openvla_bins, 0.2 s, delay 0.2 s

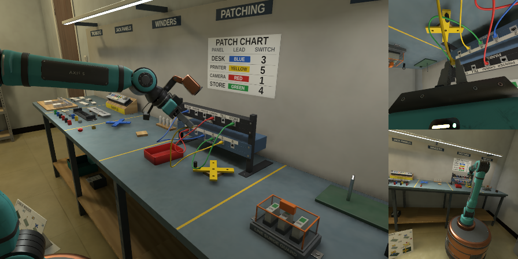R -19 -21 880, 69 62 37, -24 -29 93, 12. Base. Camera 1284, 0 -95 -31

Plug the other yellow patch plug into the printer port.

127 120 152 130 101 115 0 128 128 128
